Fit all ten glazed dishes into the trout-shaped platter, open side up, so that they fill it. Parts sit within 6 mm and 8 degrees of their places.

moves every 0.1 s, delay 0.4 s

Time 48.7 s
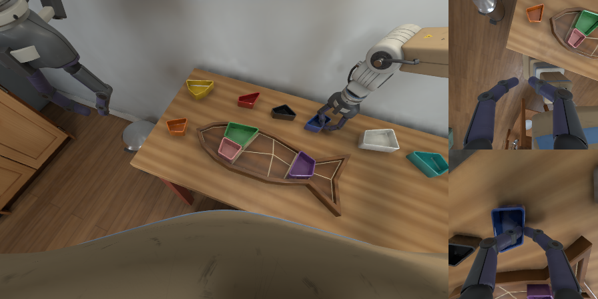C563 R588633343498600502562503422000t500492645i500506646e602533297 L438560302500600500600500500016t500517646i500484647e391479273 E500563

R461489472500533500500
R452496466500540500500
R448499463500544500500e488507509
R447499462500546501500e480503512
R449498463499545501500e472497515
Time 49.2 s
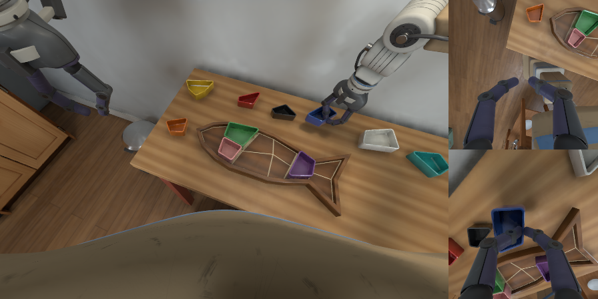C563 R578618336499600504536504407000t500492645i500506646e607525294 L438560302500600500600500500016t500517646i500484647e391479273 E500563

R453498465499542501500e465491516
R461498471499535500500e468493514
R471499478500527500500e476499510
R483500486499517501500
R492498493500509501500
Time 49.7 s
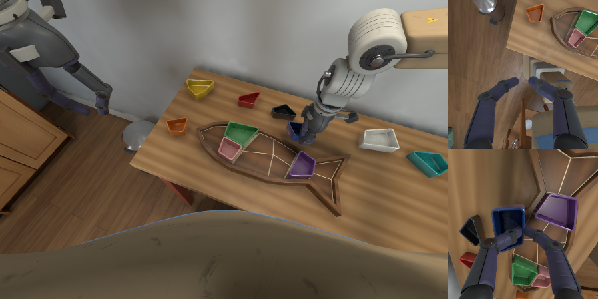C563 R555618320501600503468504405000t500493645i500506646e600526299 L438560302500600500600500500016t500517646i500484647e391479273 E500563

hold
R499499498
R500499499
hold
hold
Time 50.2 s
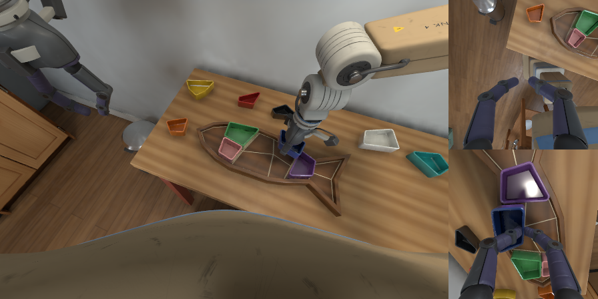C563 R544618312502600503437504422000t500493645i500506646e589525303 L438560302500600500600500500016t500517646i500484647e391479273 E500563

hold
hold
R501499499
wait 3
R500501499
R500504500499500500500
R500509500
R500513500
